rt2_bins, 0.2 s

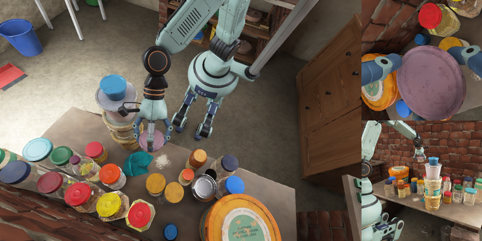R 584 -92 469, 59 23 -77, -72 -28 -63, 63, tips 0 -34 145, 38 17 146, -38 17 146. Base. Camera 765 11 977, -51 -8 -86, -37 92 13

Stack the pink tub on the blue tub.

0 116 104 155 129 129 109 169 128 128 128 128 128 128 128 128 128 128 128 128
